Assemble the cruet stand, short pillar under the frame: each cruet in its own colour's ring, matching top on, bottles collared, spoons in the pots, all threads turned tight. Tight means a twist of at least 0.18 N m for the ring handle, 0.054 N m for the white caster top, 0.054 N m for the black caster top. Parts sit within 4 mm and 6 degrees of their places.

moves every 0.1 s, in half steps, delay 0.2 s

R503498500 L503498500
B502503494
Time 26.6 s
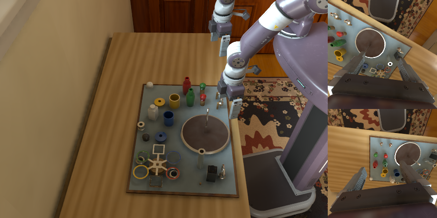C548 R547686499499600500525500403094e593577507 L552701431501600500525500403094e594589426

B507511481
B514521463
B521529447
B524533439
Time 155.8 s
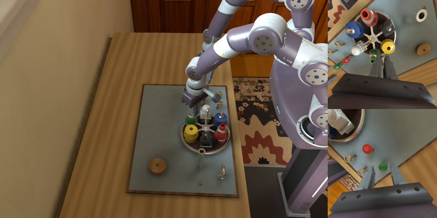C548 R536744510488598482415499553044e573626510 L522727441501600500427501431012e566619422

L501510494
L502504499
hold
hold
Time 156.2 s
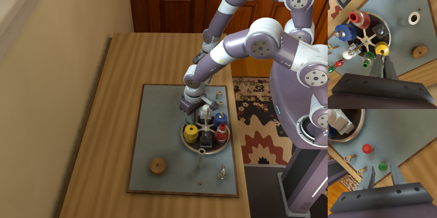C548 R536744510488598482415499553044e573626510 L521730439501600500427500431012e564621422

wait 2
R502500499 L502508499
R502506499 L503518500
R500512497 L503524500
R500518497 L502524499
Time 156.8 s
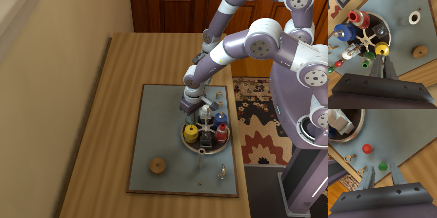C548 R536744510488598482415499553044e573626510 L521731439501600500427500431012e564622422

R502524499 L502528499
R502528499 L502532499
R502526499 L502528499
R502522499 L503524498
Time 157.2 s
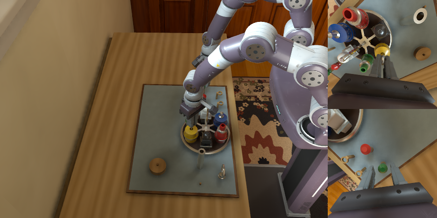C548 R535749510489598482415500553044e571631511 L521737439501600500427500431012e561626423

R504514499 L502514499
R502506499
hold
hold
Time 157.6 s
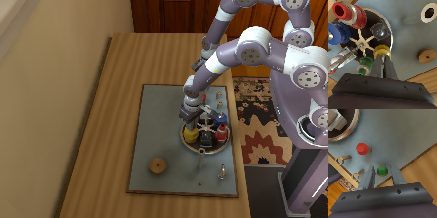C548 R535753510488598482415499553044e570634511 L521742439501600500427500431012e560629424

R502498499500500500470 L502498499500500500513
hold
hold
hold
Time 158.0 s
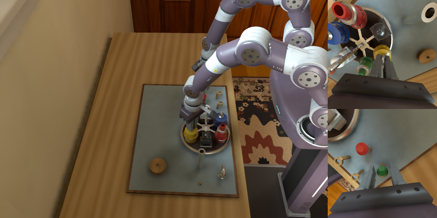C548 R535753510488598482415500553028e570634511 L521742439501600500427500431025e560629424

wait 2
R502490499 L502494499
R502482499 L502490499
R502474499 L502480499
R499468496500498500500 L502472499
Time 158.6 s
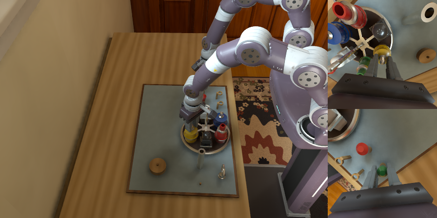C548 R535752510488598482415500553028e570633511 L521741439501600500427500431025e560628424

R498468484500492500500 L502470499
R493468469500484500500 L503474495
R488464446500472500500 L506480488501500502500
R481458425500460500500 L505484478502500503500
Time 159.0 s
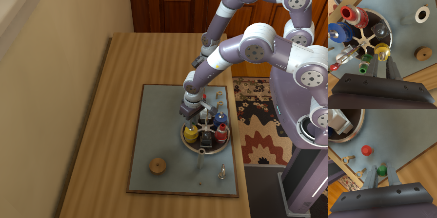C548 R534746507489598482412499547028e571627509 L521736439501600500427500431025e562625423

R479454409500450500500 L510486461504500505500
R475450402498446501500 L516486446507500505517
R473450396498444501500 L519486431509500508500
R473450396497442500500 L522488421509500508500
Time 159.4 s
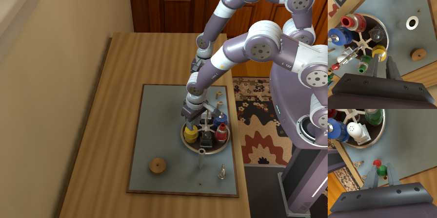C548 R530736489496598480401499516028e571622498 L523733432497600503427500431037e565620417

R474452398497444500500 L520490420509500508500
R473454399497444500500 L519494424509500508500
R476464409500448500500 L516502436506500508500
R480474424498458501500 L514506450504500505500
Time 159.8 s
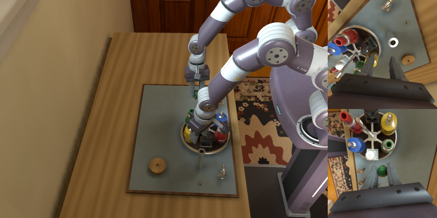C548 R525727468504598480403499475028e569620487 L527731415491599510427501431042e569615405

R486488447497470500500 L510510471502500503500
R492500471497482500500 L507510487
R498506488
R500506497
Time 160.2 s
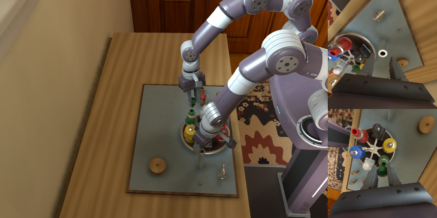C548 R522724455509598482412500453028e567622480 L529733408488598513427500431042e571616400

L501500502
hold
hold
hold
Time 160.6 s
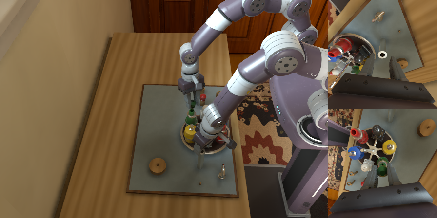C548 R521725455509598481412499452028e566623480 L529734408488598513427500431042e570616400

hold
hold
hold
R504500505 L502498503
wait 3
L503498500
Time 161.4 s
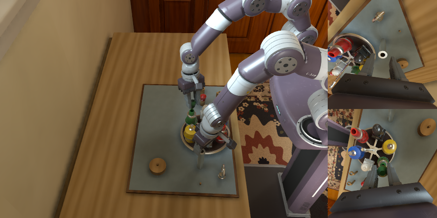C548 R521725455509598481412499453028e566623480 L529733408488598513427500431042e570616401

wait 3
R503506500 L503504500
R503516500 L503510500
R503520500 L503520500
R502520499 L503528500
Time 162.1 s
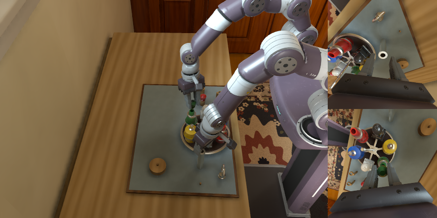C548 R522727455509598481412499453028e566624480 L529735408488598513427500431042e570617401

R503520500501500502500 L503530500
R501520502 L503528500
R501514502 L503522500
L503514500
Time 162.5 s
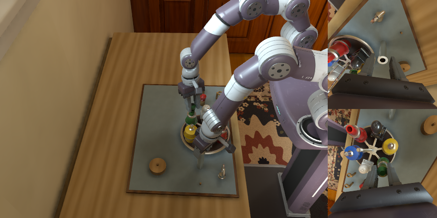C548 R522732455509598482412499452028e564627479 L529741408488599513427500431042e567622401

hold
R503498500
hold
R503498500500500500512 L501498502500500500470
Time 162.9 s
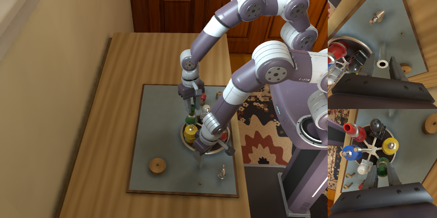C548 R522732455509598482412499453028e564627479 L529743408488598513427500431042e566624401

hold
hold
L503500500
hold
hold
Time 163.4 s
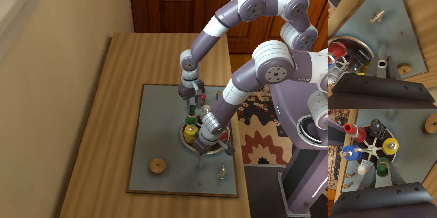C548 R522732455509598482412499453040e564627479 L529743408488598513427500431025e566624401

R501492502 L503494500
R501482502 L503488500
R503466500 L501474502
R504454502500498500500 L501460502
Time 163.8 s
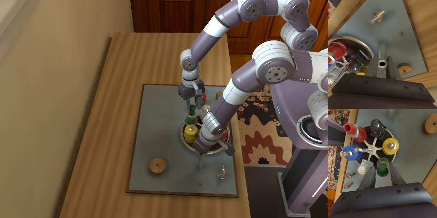C548 R522732455509598482412499453040e565626479 L529743408488599513427500431025e567623401

R509456511503490500500 L503430507
R513468526504480502500 L505404516
R522490547505464503500 L509390537
R530514566508448507505 L512390557
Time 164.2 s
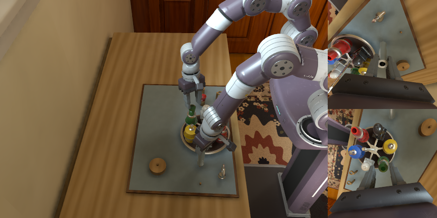C548 R522723457509598483414499448040e568621481 L530732409488598513427500431025e573613401

R534534581509436508500e512506524 L516398577e538464516
R537546588509428511500 L520410589e549454530
R538556592510424513500 L522416598
R537558588508428514500 L523424602
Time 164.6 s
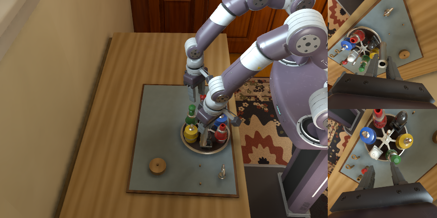C548 R528728471509599492441499419045e570621486 L532710422489599512427500431025e586601407

R533554573504438512500 L519438595
R526548558505450509500 L516450582
R516538536503468507500 L513472558
R508524517502484503500 L509494534
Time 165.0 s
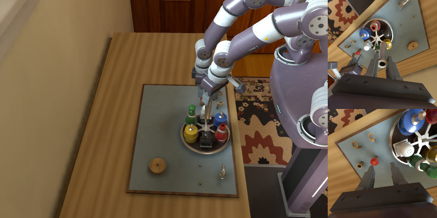C548 R534739488502600499486499401045e570624492 L536696441488599512427499431025e593596413

R505512506501494502500 L506504513
L502504503502500499500
L503502500
R502498499
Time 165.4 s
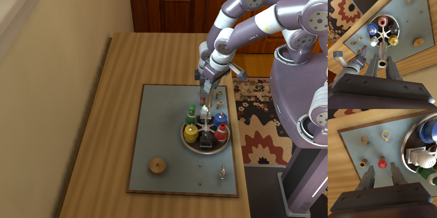C548 R536744492500600500498500400045e569626493 L537695448488599512427500431025e592597414

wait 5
R502498499
L503498498
hold
hold
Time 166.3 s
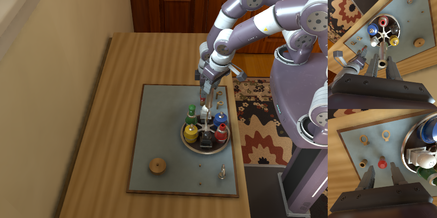C548 R536744492499600500497500400045e569626493 L537695448489599513427501431025e592597415

R502498499 L502496499
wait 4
R502500499 L502508499
R502502499 L502518499501500502500
R502506499 L502524499
